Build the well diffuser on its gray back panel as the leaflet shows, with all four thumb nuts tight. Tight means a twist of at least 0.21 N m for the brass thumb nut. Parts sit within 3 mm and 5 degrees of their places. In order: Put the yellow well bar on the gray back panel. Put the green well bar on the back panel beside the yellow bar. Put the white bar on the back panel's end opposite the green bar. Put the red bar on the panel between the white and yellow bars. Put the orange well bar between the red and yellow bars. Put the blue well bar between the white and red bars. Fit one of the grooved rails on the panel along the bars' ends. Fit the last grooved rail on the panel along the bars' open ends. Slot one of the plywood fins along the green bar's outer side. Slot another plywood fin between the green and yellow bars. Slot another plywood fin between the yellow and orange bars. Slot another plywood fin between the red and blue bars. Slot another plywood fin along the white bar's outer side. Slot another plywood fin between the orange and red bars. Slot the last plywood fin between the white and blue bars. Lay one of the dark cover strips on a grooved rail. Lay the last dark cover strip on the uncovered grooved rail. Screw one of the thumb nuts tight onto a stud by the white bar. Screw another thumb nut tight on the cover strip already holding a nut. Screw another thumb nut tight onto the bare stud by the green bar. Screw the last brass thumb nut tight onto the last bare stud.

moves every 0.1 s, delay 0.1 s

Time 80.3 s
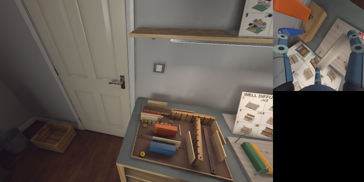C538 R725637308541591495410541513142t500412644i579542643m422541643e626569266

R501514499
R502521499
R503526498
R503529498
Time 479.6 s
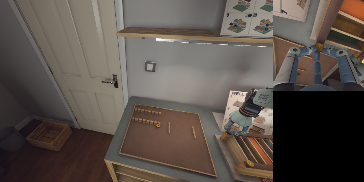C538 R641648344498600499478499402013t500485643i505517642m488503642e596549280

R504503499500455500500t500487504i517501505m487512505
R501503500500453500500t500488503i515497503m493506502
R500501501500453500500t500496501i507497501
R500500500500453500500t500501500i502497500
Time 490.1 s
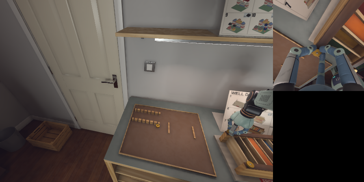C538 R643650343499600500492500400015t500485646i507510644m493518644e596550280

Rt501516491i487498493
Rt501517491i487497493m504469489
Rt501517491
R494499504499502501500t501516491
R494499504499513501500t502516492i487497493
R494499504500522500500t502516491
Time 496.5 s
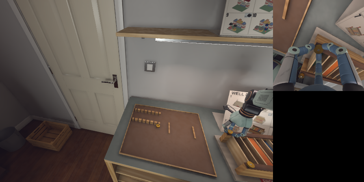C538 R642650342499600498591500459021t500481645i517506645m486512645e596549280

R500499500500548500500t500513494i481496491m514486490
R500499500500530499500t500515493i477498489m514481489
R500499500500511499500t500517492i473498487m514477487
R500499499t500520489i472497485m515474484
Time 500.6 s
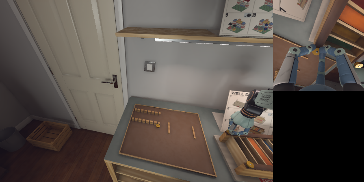C538 R642649342499600499494499400013t500481646i507508641m501514641e596549280

R496501502501452501500t500492500i511504503m484502503
R498502501500453501500t500492500i514504504m481502504
R499502501500453500500t500495501i517504505m480503505
R500501501500453500500t500500501i510503503m480498504
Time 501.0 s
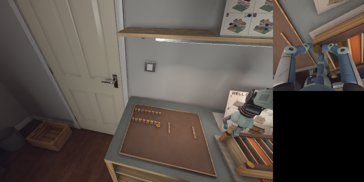C538 R642649342499600498561499421034t500472646i520512645m483517645e596549280

R500499500500453501500i503501502m492496502
R500500499500454501500i498500500m499496500
R500500500500457501500m504498500
R500500500500474500500
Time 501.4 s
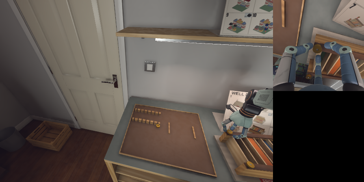C538 R642649342499600498598501479038t500474647i523513646m475513646e596549280

R500500500500491500500
Rm501500500
hold
Rt500506500i496497500m505497500
R500501500t500512500i490494500m511494500
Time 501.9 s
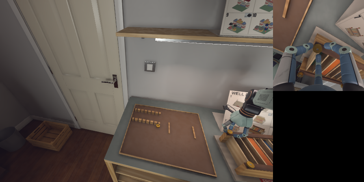C538 R642649342499600498599501487035t500475647i522513646m478513647e596549280

R500503500t500512500
Rt500502499i493496500
R502502500500504500500t500507495i495497496m507496495
R502502500500522500500t500516491i484491489m517490488
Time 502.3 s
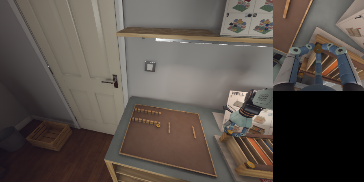C538 R642649342499600498599501484023t500478648i516509647m484509648e596549280

R501502500500542499500t500525486i476487481m525485480
R501501500500551499500i475489483m524485482
R501500500500549499500t500523488i475492485m522482483
R501499500500530499500i474495485m518478484
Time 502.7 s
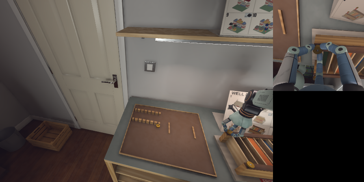C538 R641650342498600498567500426020t500480646i517503644m491515644e596549280

R502499500500511500500i474497486m515475485
Ri476499488m515473484
Ri478500489m516472484
Rm515471483
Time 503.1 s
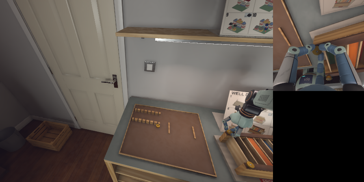C538 R642650343498600499559500419017t500481646i512503643m489514645e596550280

hold
R498499499500502500500i479500489m515470482
R498499499500513500500
R498499499500526499500t500523488i480501490m514469482
R498499499500532499500
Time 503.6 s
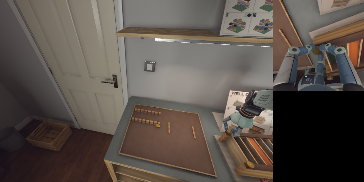C538 R642650343499600499542500409017t500481646i511503643m489515645e596549280

R497499499500531500500t501523487i481503491m513466481
R497499500500519500500
Rt501523487i482506492
hold
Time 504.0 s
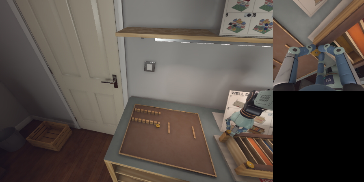C538 R642650342499600500514500401012t500484645i508503641m491516644e595549280

Rt501519489i488502494m511466482
Rt501519489i494496497
hold
Rt500515492i496497498m510474487
R494498502t500506498i498499499m505493497
R494497502499497501500t500499500i500501500m499501500
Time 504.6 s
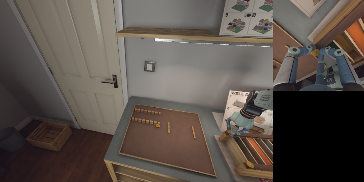C538 R642650342499600499514499401015t500482645i504510641m492516644e596549280

R492497502499481501500t500498500i502502500m497501500
R491498501500463501500t500496499i503503499m495501500
R493499500500455501500t500493500i512503502m489502501
R497500500500454501500t500491501i514503503m487502502
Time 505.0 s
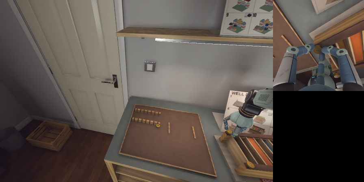C538 R641649342499600498563499422029t500476645i512516643m485519645e595549280

R499500501500454501500t500495501i517501504m488496502
R500500501500455500500i514499504m493495502
R500500500500455500500i505498502
R500500499500458501500i499498500
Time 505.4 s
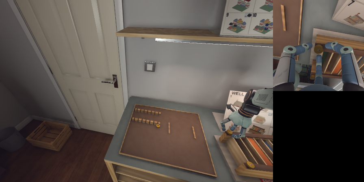C538 R640649342499600498598500479042t500472646i527515647m476514647e595549280

R500500500500474501500
hold
R500500500500499500500i499500500
hold
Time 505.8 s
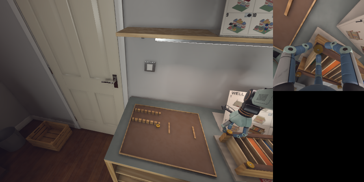C538 R641649342499600498600501494040t500472646i524514646m476514647e595549280

Rt500505500i495498500m506496499
R500502500t500511500i490494500m511493499
R501503500t500511500i490494500
Rt500511500i490494500m510494500
R500500500500504500500t500503498i496498497m505498497
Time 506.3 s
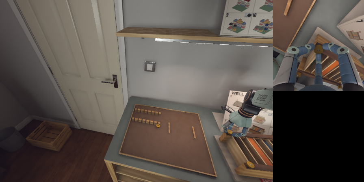C538 R641650342499600498600501494023t500480648i517510648m483509647e595549280

R500501500500522500500t500512493i486492490m516491490
R501502500500542499500t500519487i476486481m525485481
R501500501500551499500t500515492i480491488m518487488
R500499500500548500500t500513494i481496491m515486490
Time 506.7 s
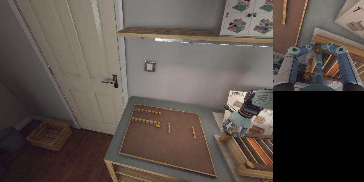C538 R641650342499600498588500452020t500482645i518504645m487512645e595549280

R500499500500529500500t500513494i478500491m513481489
R501499500500510499500t500516492i474501489m513476487
Rt500518490i471502486m514473484
R500499499500501500500t500520489i470502485m515471483
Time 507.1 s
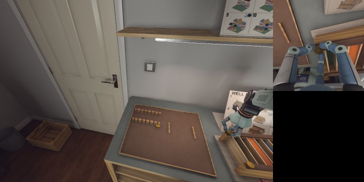C538 R641650343499600498566499425021t500482645i518501644m490516645e595549280

R500499499i470503485m515470482
Ri470504485m514469482
R500499499500503500500i470505486m514468482
R500499499500513500500t501520489i470506486m514467482
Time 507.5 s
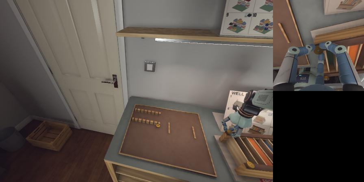C538 R641650342498600498566500425020t500482645i517501644m489515645e595549280

R500499499500522499500t501520489i470507486m513466481
R498499499500517500500t501520489i475501487
Rt501521488i479498489
Rt501521488i494489495
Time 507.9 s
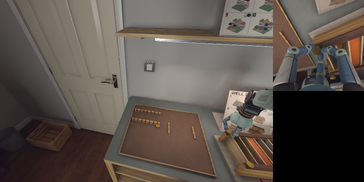C538 R641650342498600499548500412019t500480646i501515640m489514645e595549280

Rt501522488i498488497
Ri499488498
hold
R496500502500503500500i499488498m512469482
R496500502500514500500i499487498
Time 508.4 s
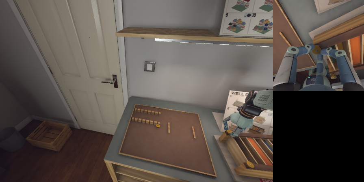C538 R641650342499600499544500410018t500479646i503514641m490513645e595549280

R496500502500526500500i500486498
R497500503500532500500
R497500504500531500500t500524487i496486496m508469484
R498500504500520500500
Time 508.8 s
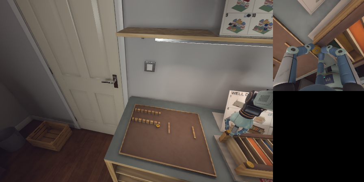C538 R641650342498600499506499400019t500478646i510511644m496514643e595549280

Ri491487494m502468487
hold
Rt501525486i488488491m497470491
hold
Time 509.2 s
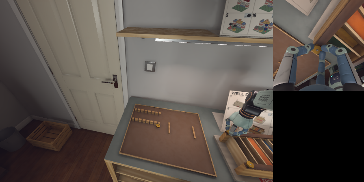C538 R641650342498600499500499400019t500478646i512510645m499514640e595549280

Rt501525486i488487491m496471492
R500500504500503500500
R500500504500514499500
R500501504501522499500t501525486i488486491m495471494
R499501503501516500500t501527485i488486491
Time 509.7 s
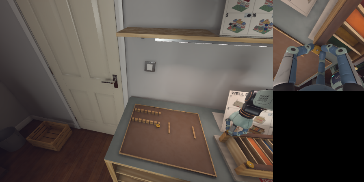C538 R641649342499600499483499401016t500480645i512506644m498514640e595549280

Rt501526484i489489492
R496502504t501525485i489492493m496471493
Rt501523486
Rt501521488i491494494
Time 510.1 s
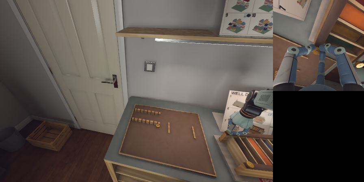C538 R642649342499600499478499402011t500485642i510503642m498515642e595548280

Rt500511496i485495490m508482490
Rm510483490
R495503503t500505499i491498495m504486494
R494502503499497501500t500495502i503504501m491494501
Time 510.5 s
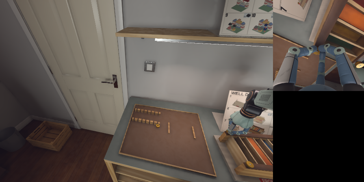C538 R642649342500600500478500403009t500487642i510503642m501514640e595548280

R494502502499481501500t500488504i512509504m480500506
R494502503499463501500t500486505i514511505m476502507
R495502503499456501500t500486505i511508504m475501507
R498503502500454501500t500489504m481501504
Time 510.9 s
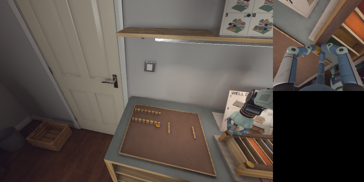C538 R641649343499600499514499401030t500477646i520511646m484515645e595549280

R500501500500455501500t500498501m494498501
R500500499500455501500t500502499m501498499
R500499500500455501500m504498499
R500500500500455500500m504499499
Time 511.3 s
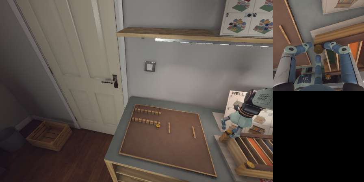C538 R641649343499600498580500439038t500473647i523513647m475514647e595549280

R500501500500455500500t500501500
R500500500500459501500
R500500500500474501500
R500500500500492500500
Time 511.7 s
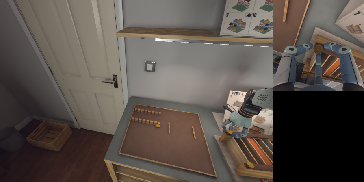C538 R641649343499600498599501490037t500474647i523513647m477513646e595549280

hold
hold
R500501500t500512500i490494500m510494500
R500502500
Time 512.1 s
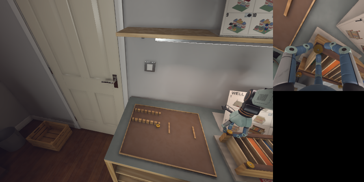C538 R641649343499600498600501493033t500476647i521513647m479512647e595549280

R500502500t500512500i489493500m510494500
R500501500500503500500t500504497i496497497m504497497
R501502500500522500500t500513492i486491490m515491490
R501502500500542500500t500521486i476486481m524485481
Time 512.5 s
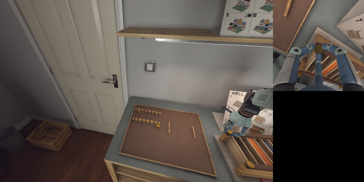C538 R641649343499600498599501486023t500481648i517509648m483511647e595549280

R500501500500551499500t500517491i480491488m518487488
R500500500500548499500t500514493i481496490m515485490
R501499500500530500500t500515493i478499490m513481490
Rt500517491i474501487m513476487
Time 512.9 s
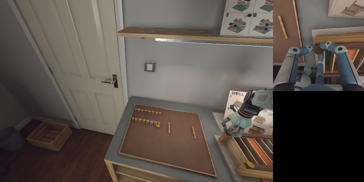C538 R640650343499600498568500426021t500483646i518501645m490516645e595549280

R501499499t500519489i470501485m514472485
Rt500521488i470502485m515470483
Ri470503485m515469482
Ri471505486m514468483
R500499498500503500500t501521488i471506486m513467482
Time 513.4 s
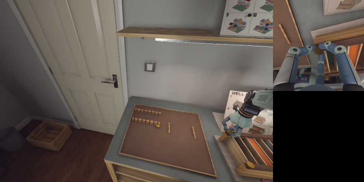C538 R641650343498600499565500424020t500483646i517500644m489516645e595549280

R500499498500514499500
R499499498499526499500t501521488i471507486m513465481
R497499498499532500500t501521488i477501488
R496499499500531500500
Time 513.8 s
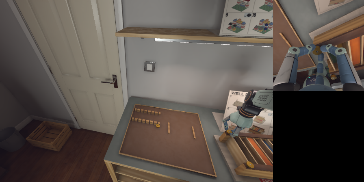C538 R641650342499600498537499407018t500482646i510510643m489515645e595549280

R495499500500520500500t501522488i481497490
R496499501t501523488i489491493m510466483
hold
Ri489490493m508467484
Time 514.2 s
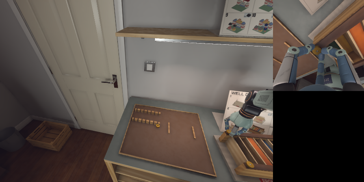C538 R641650342499600499520499402018t500480646i507513643m493515644e595549280

R497499502500501500500
Rt501524487i489489493m507467484
R497499502500503500500
R497499502499513500500t501524487i489488493
R497499503499521500500
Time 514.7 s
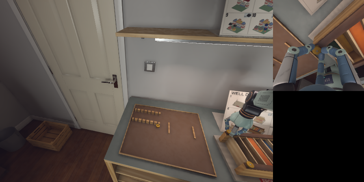C538 R641650342499600499508499400018t500479646i509512644m495515643e595549280

R497499503500516500500t501525486i489488492m505467485
R497500503500507500500t501525486m503467486
hold
R495499503
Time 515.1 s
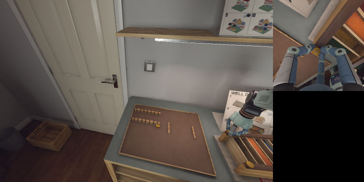C538 R641650342499600499497499400016t500480646i508510643m495515643e595549280

Rt501524486i490489493m503468487
hold
R495499503500502500500
R495499503500516500500t501524487i491488494m502468488
R495499503500529500500
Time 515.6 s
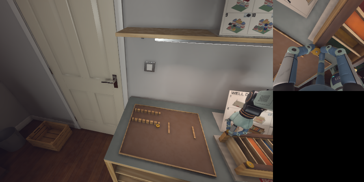C538 R642650342499600499487499401015t500481645i508509643m496515643e595549280

R494499504500522500500t501524486
R494499505500508500500t501525485i490491493m500469489
Rt501525485i488492492m494473494
Rt501524486m492474495
